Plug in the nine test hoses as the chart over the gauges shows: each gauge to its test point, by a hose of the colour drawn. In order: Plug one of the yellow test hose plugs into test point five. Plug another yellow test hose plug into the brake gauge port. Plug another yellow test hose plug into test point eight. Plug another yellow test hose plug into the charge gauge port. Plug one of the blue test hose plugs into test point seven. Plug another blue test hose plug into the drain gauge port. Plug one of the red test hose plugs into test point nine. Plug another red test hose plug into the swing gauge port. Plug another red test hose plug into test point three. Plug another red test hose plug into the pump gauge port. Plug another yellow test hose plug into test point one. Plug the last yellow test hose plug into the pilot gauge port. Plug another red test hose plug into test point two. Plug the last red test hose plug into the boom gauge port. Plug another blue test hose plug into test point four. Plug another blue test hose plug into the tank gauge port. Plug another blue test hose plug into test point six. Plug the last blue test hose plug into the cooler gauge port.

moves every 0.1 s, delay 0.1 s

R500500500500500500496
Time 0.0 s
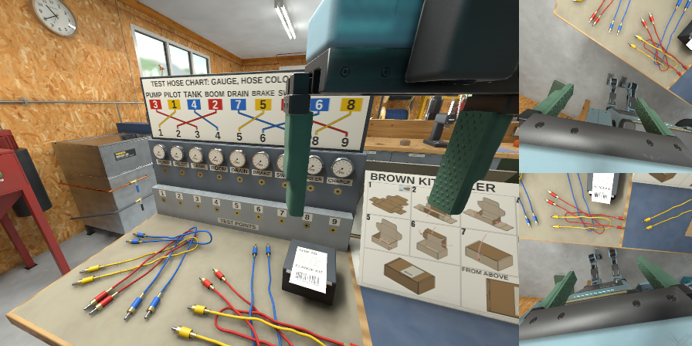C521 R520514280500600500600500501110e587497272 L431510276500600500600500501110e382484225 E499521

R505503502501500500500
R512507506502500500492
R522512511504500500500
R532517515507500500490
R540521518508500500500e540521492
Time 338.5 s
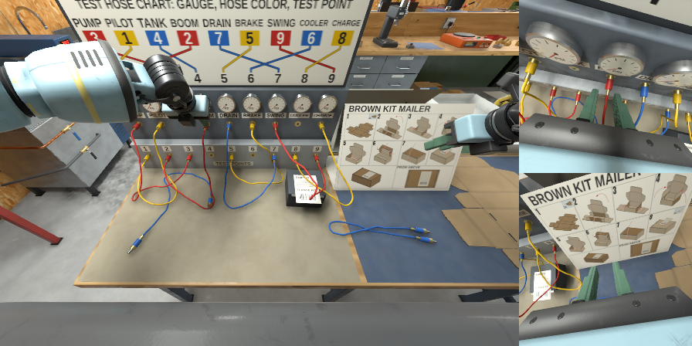C547 R608569342500582557600500499027e641534242 L450575380501582557600500498027e394521296 E500547

L474509447499487500500
L474515451500475500500
L476520457499467500500
L478519462500463500500
L479518467500461500500e509502508
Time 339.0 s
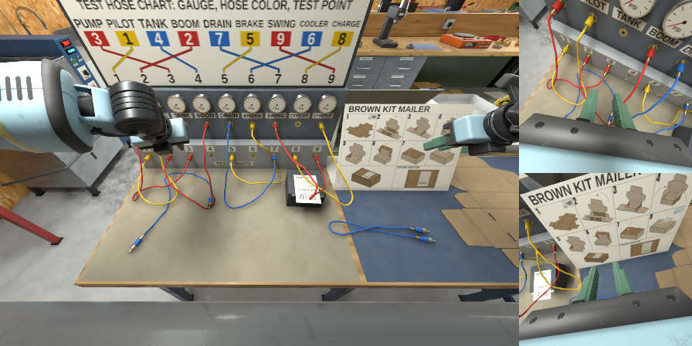C547 R608569342500582557600500499027e641534242 L437580354483582554595500530027e381520286 E500547

L480519469500461500500e511503510
L481519470500461500500e512506511
L482519472499461501500
L483517474500461501500
L484518474500462500500
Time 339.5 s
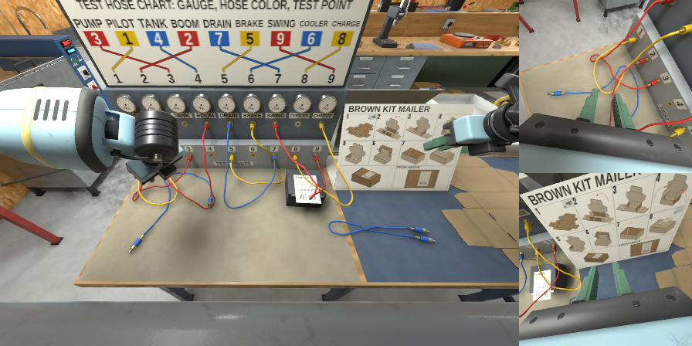C547 R608569342500582557600500499027e641534242 L426590337452583529551500586027e385523291 E500547

L484518475500462500500
L485518476500462500500
L485518477500462500500e499504500
L485518478500462500500e497500498
L486518478501462500500e492507495
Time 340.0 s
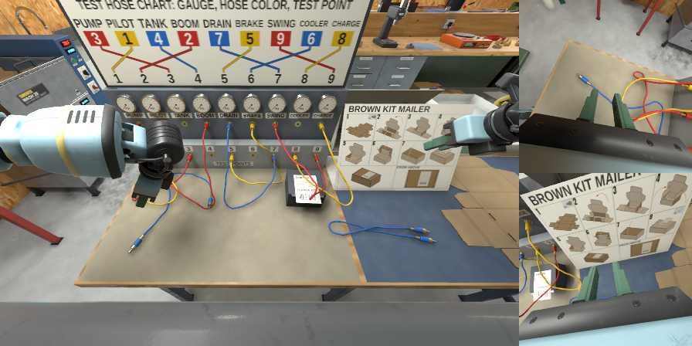C547 R608569342500582557600500499027e641534242 L417600323445583490481500598027e386529292 E500547

L486519478500462500500
L486520479500462500500
L487522480500462500500
L489523482500465500500
L491523485501470500500
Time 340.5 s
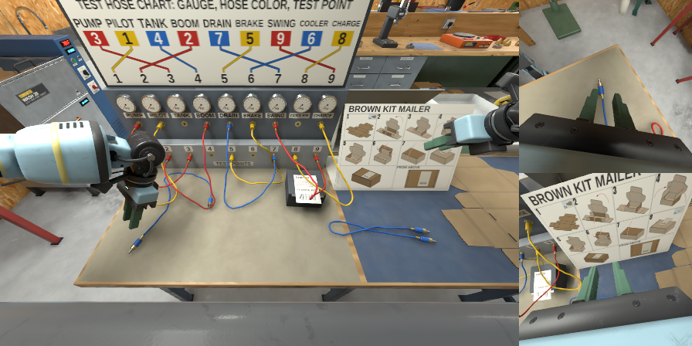C547 R608569342500582557600500499027e641534242 L410611312466583455421500561027e378536287 E500547

L493523490501482500500
L496521494
L499512497
hold
L500500500
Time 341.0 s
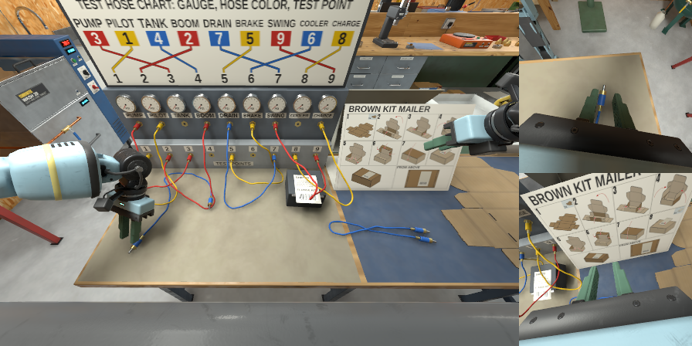C547 R608569342500582557600500499027e641534242 L407621307480583448406500535027e374542283 E500547

hold
L500501500
L500506500
L501511499499499500500
L501514499
L501516499
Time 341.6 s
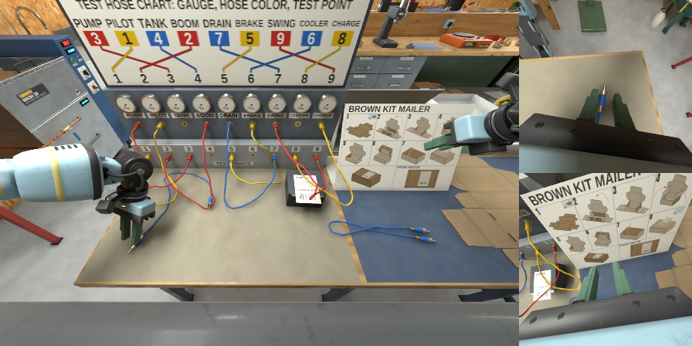C547 R608569342500582557600500499027e641534242 L407624307480583447406500535027e374543283 E500547

L501515499
L500511500
L500506500
hold
L500501500500500500473
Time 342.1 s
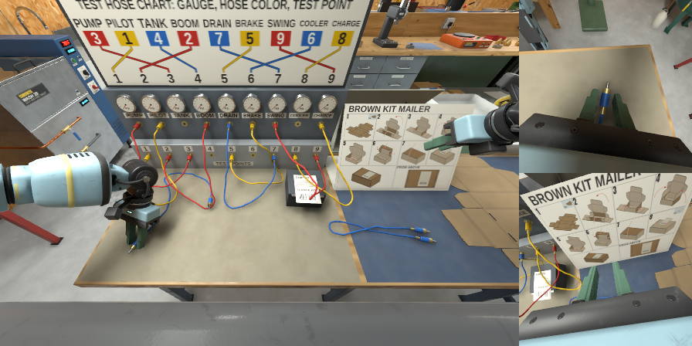C547 R608569342500582557600500499027e641534242 L407630307480582447406500535026e376546285 E500547

hold
hold
hold
hold
hold
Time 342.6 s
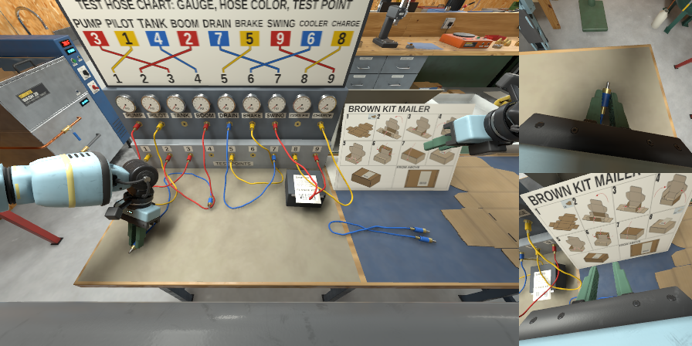C547 R608569342500582557600500499027e641534242 L407630307480582447406500535014e376546285 E500547

hold
L499494493
L499487485
L498481480501501500500
L496479476500502500500
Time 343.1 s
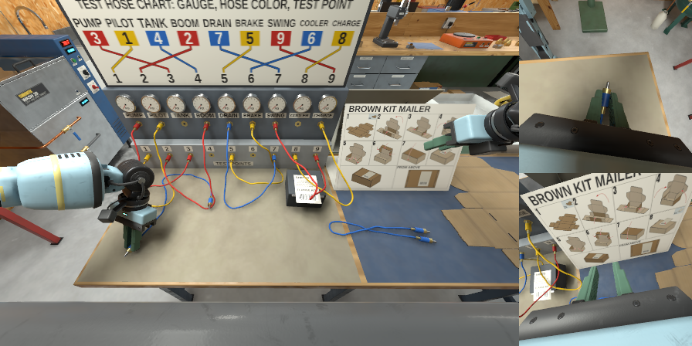C547 R608569342500582557600500499027e641534242 L407627302480583447406500535014e374545282 E500547

L491480471500506499500
L484482467501510499500
L477485464502514499500
L473487464502516499500
L470486465501518498500
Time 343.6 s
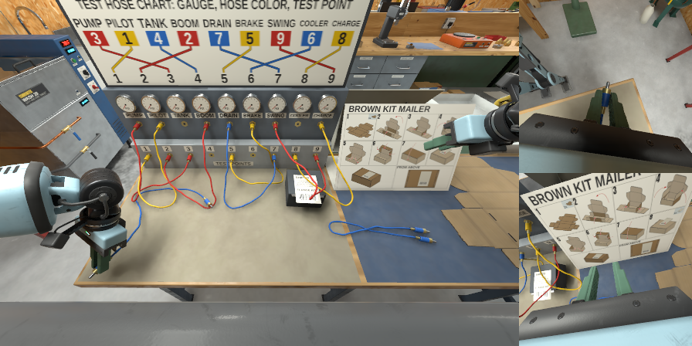C547 R608569342500582557600500499027e641534242 L398617285472585454414500551014e362540266 E500547

L469485469501519498500
L466483475502520498500
L463481480502521498500
L462480487501522499500
L461479494501522499500
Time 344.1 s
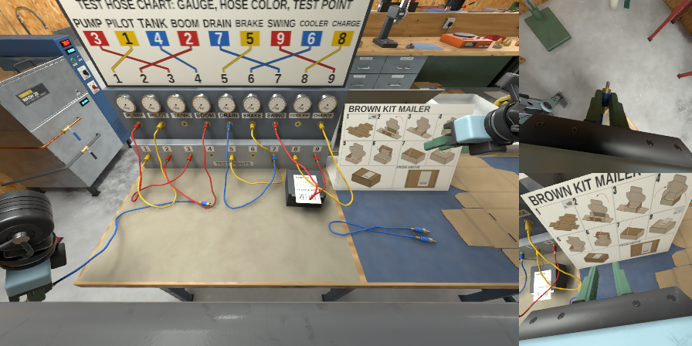C547 R608569342500582557600500499027e641534242 L379608271462588471439500579014e351542235 E500547

L461479499500522499500
L462479501500522499500
L461479502500522499500e506495459
L461479502500521498500e507489462
L462477503500522498500e509495469
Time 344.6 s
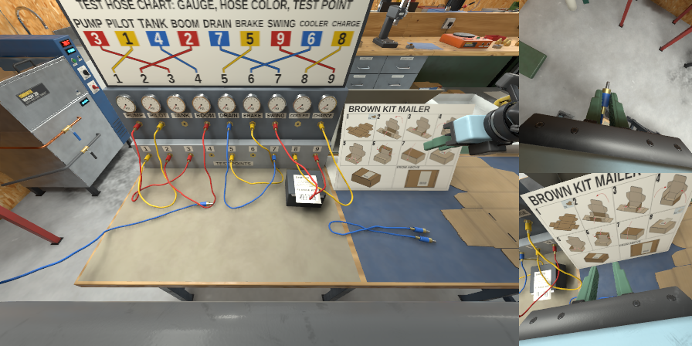C547 R608569342500582557600500499027e641535242 L358596271456589489477500597014e352545208 E500547

L465476505500523499500e509502474
L468471508500523499500e507503481
L473467510500523499500
L481463513500524500500
L489462515500523500500
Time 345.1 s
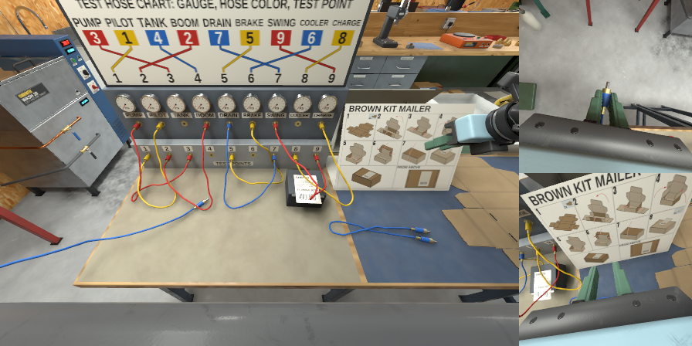C547 R608568342500582557600500499027e641534242 L341580275458590509519500598014e356543195 E500547

L497461518500521500500e496499512
L502460519500519501500e494499517
L505461519500517502500e493498520
L506461519500517501500e493494520
L507462519500517501500e494490521
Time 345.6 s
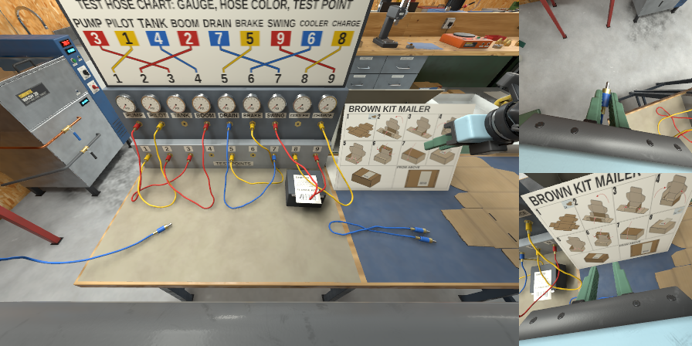C547 R608569342500582557600500499027e641535242 L341559285462589524554500584014e354543201 E500547

L507462519500517501500
L508461520500517500500
L509460520501517500500
L512463520500516500500
L513466518500514500500
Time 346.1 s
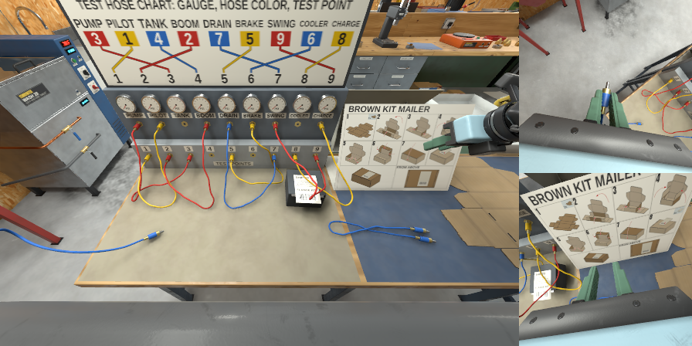C547 R608569342500582557600500499027e641534242 L345537295472589536578500562014e351538216 E500547

L510477513500509500500
L505490506
L503496502500502500500
L502496502
L502496503500501500500e501497505
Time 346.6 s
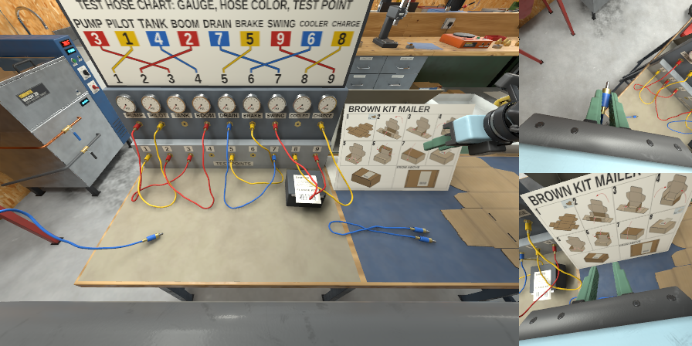C547 R608569342500582557600500499027e641534242 L349528300477589539586500552014e351535227 E500547

L503496503500501500500e501498505
L503496503500502500500e501499504
L503497502499502500500
Re501502501 L502496501e501500502
L502497502500501499500
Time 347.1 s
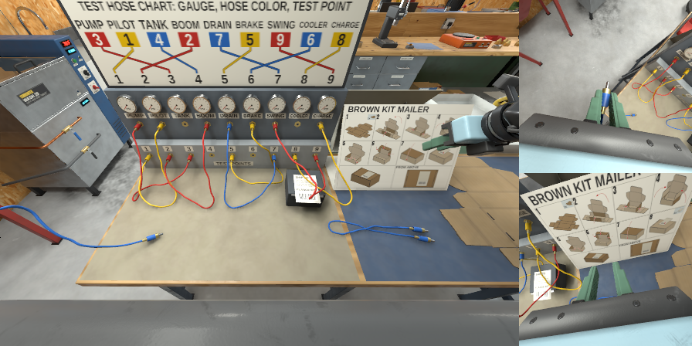C547 R608570343500582558600500499027e641535243 L351527302478589539587500549014e351535230 E500547

L503498503499502499500
L503494503499502500500e500504504
L503495503500502500500
Re501504502 L503497503499502500500e500508504
L503494502
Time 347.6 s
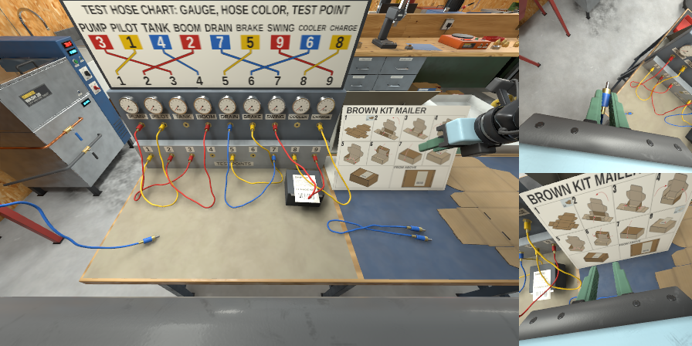C547 R608571345500582557600500499027e641536244 L352527305480589540589499546014e351535233 E500547

Re501500501 L507492505498503500500e501504508
L517480511498507499500e505481514
L527470517497510499500e508468522
Re501501500 L536451519498512499500e513450525
L543439519497513499500
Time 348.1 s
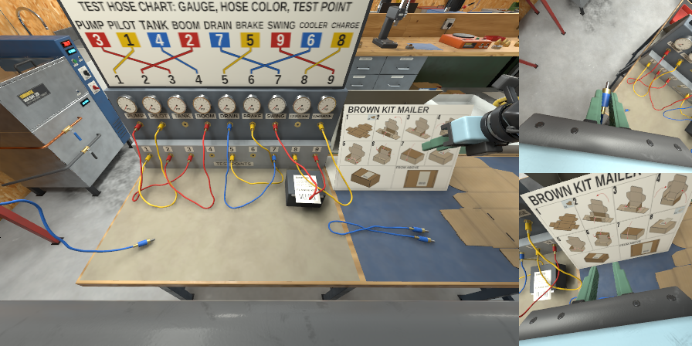C547 R608570342500582557600500499027e641535242 L358525309484592537592500540014e352530235 E500547

L546435518498513499500
L542452518497511500500
L534470519497509499500
L528478520497509499500
L527477518497509499500
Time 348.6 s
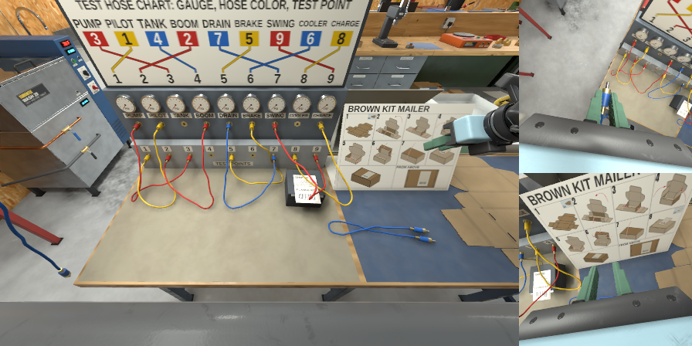C547 R608569342500582557600500499027e641534242 L378501318493594534598500520014e361505247 E500547

L526479515497508499500
L524481513498506500500
L521483512498505500500e520480512
L518485511498505500500e520482511
L515487510498505500500e519484510
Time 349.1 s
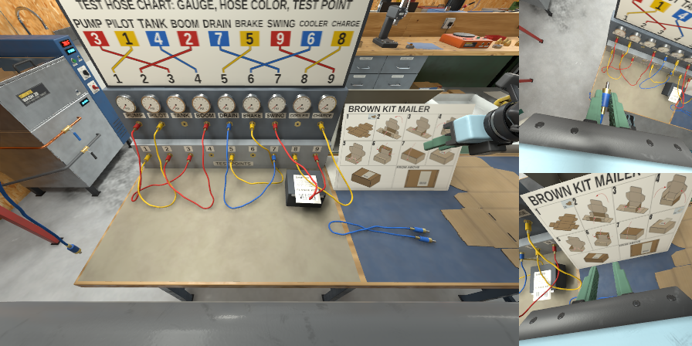C547 R608569342500582557600500499027e641534242 L391490326498595530600500507014e373493257 E500547

L514489509498504500500e518486509
L513488507499503500500e516487507
L511491507499503500500e515489506
L508494505499503500500e511492505
Le525464471
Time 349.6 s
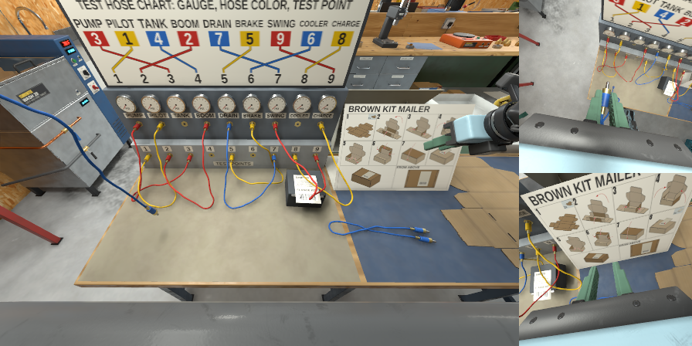C547 R608569342500582557600500499027e641534242 L398485330500596527600500500014e382485261 E500547

L500499500e521466469
L499500500e520467469
Le521467469
Le521467469
Le521466469
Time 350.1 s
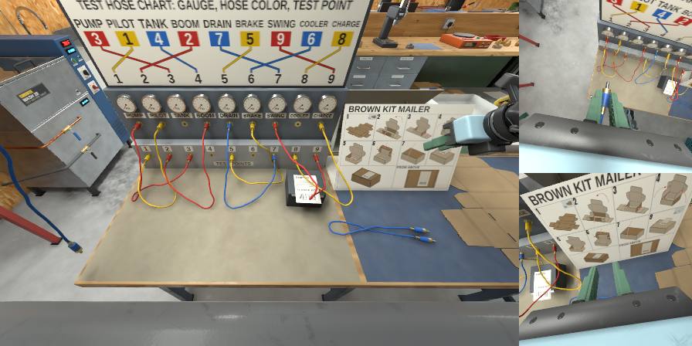C547 R608569342500582557600500499027e641535242 L399484331500596527600500499014e384484262 E500547

Le521466469
Le502496497
hold
hold
hold
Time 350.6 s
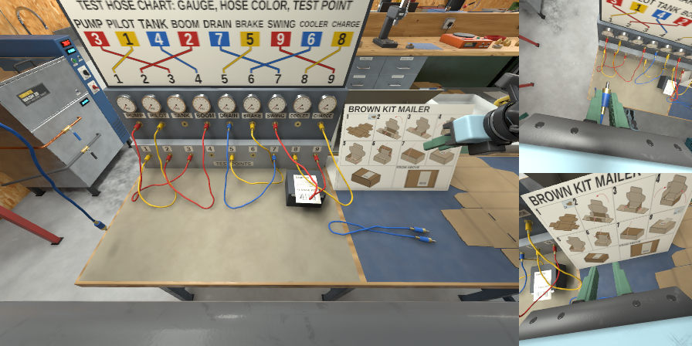C547 R608569342500582557600500499027e641534242 L399484331501596527600500499014e384484261 E500547

hold
hold
hold
hold
hold
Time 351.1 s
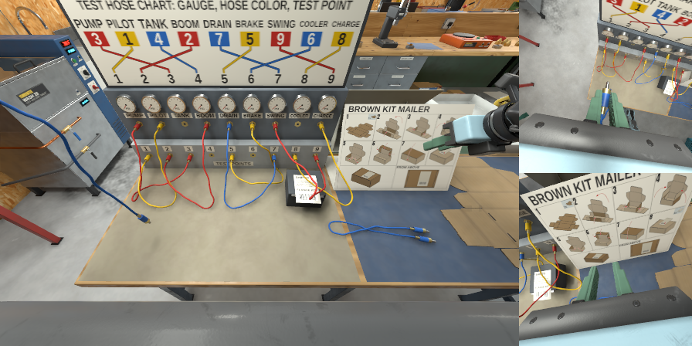C547 R608569342500582557600500499027e641534242 L399484331500596527600500499014e384484261 E500547

hold
hold
hold
hold
hold
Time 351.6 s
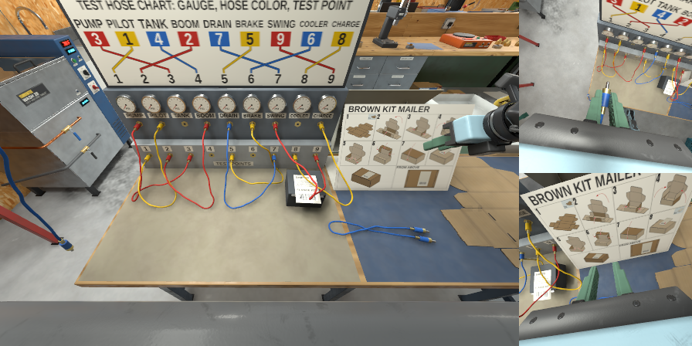C547 R608569342500582557600500499027e641534242 L399484331500596527600500499014e384484261 E500547

hold
hold
hold
hold
hold
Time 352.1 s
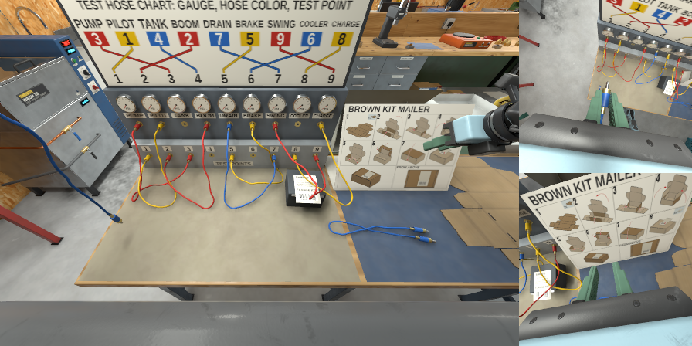C547 R608569342500582557600500499027e641534242 L399484331500596527600500499014e384484261 E500547

hold
hold
hold
hold
hold
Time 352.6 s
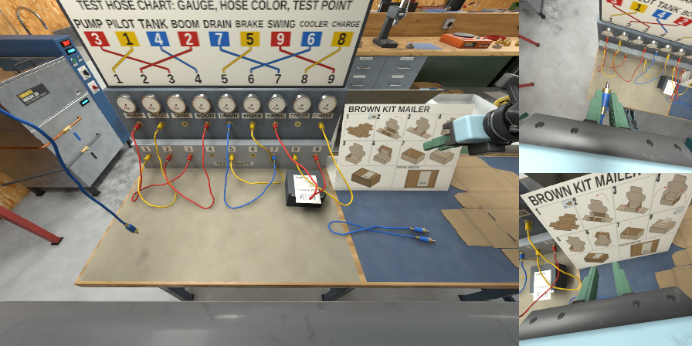C547 R608569342500582557600500499027e641534242 L399484331500596527600500499014e384484261 E500547

hold
hold
hold
hold
hold
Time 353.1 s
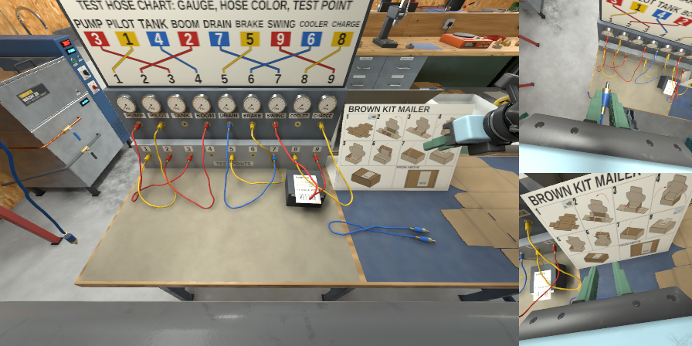C547 R608569342500582557600500499027e641534242 L399484331500596527600500499014e384484261 E500547

hold
hold
hold
hold
hold
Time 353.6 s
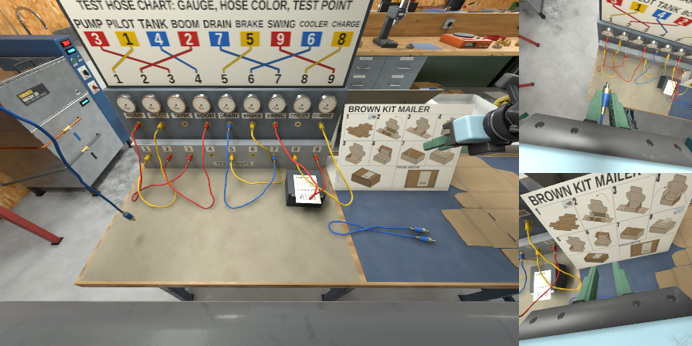C547 R608569342500582557600500499027e641534242 L399484331500596527600500499014e384484261 E500547

hold
hold
B500498500
B500493500
B500486500
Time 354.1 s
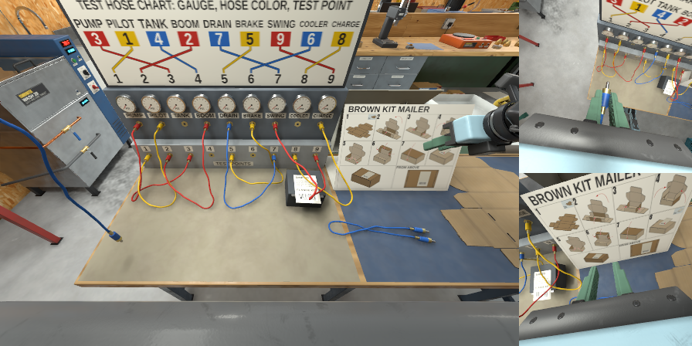C547 R608569342501582557600500499027e641535242 L399484331501596527600500499014e384484261 E500547

B501479500
B501474499
B501470499
B501468499
B501467500
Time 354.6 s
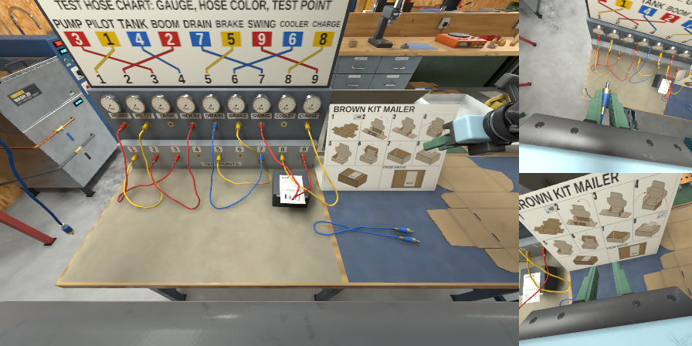C547 R608569342500582557600500499027e639534242 L399484331500596527600500499014e382484261 E500547

B500470500
B500474500
B500479499
B501485499
hold
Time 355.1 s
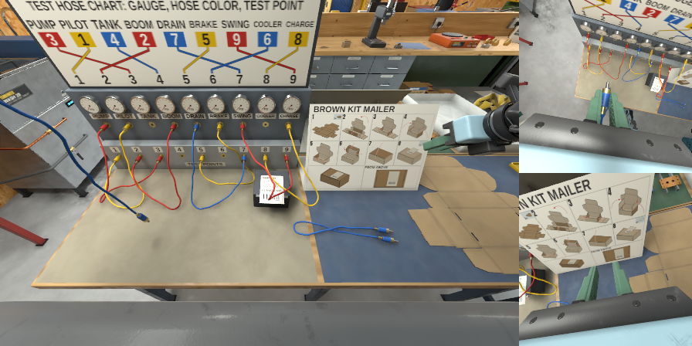C547 R608569342500582557600500499027e640535242 L399484331500596527600500499014e383484261 E500547

hold
hold
hold
hold
hold
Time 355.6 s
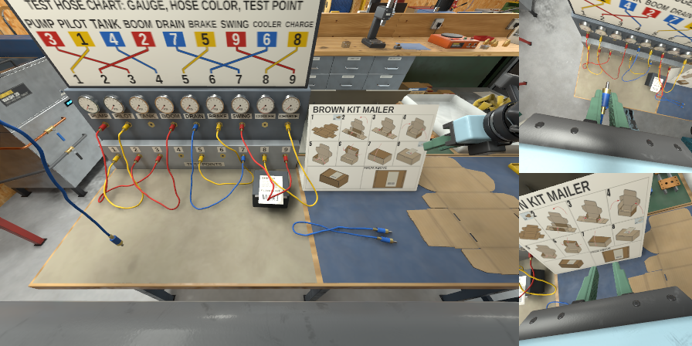C547 R608569342501582557600500499027e642535242 L399484331501596527600500499014e384484261 E500547

hold
hold
hold
hold
hold
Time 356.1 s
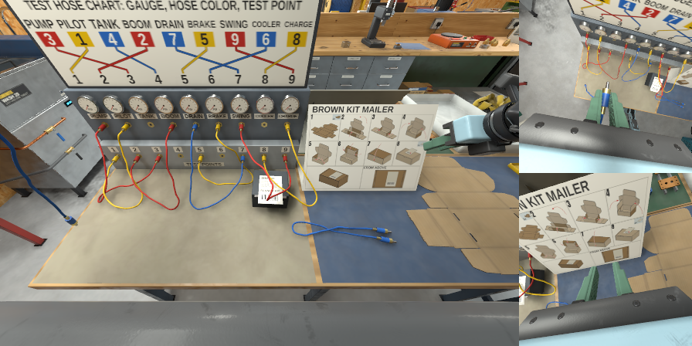C547 R608569342500582557600500499027e641535242 L399484331501596527600500499014e384484261 E500547

hold
hold
hold
L509504500
L521508501
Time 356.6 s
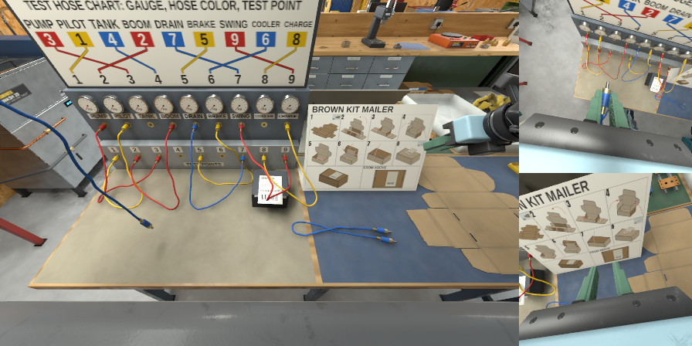C547 R608569342500582557600500499027e641535242 L399484331501596527600500499014e384484261 E500547

L536510502
L548510502501500500500
L557509502e514492506
L561508503501500499500e520489508
L562506503e525489511
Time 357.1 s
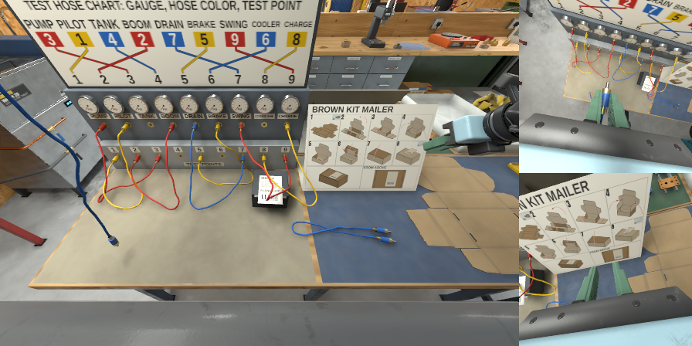C547 R608569342500582557600500499027e641535242 L423490332500596528600500500014e387482264 E500547

L562507503e529490513
L562506503501500500500e532490513
L562506502e535490513
L562506502e538491512
L562506503501501499500e541493512
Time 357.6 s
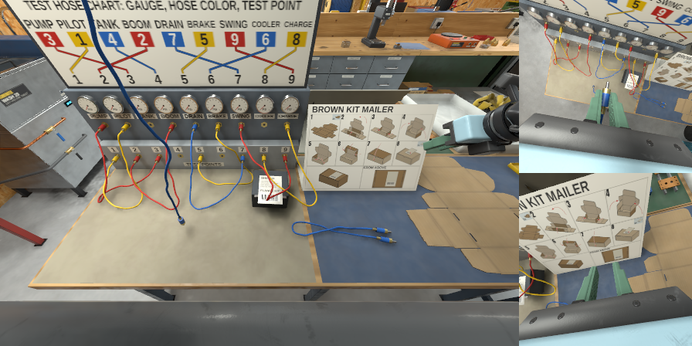C547 R608569342500582557600500499027e641535242 L457493333500596529600500500014e404476270 E500547

L562506503e544495512
L561507503501500500500e547498511
L560509502502500500500e546500509
L555513502e543503508
L544514502
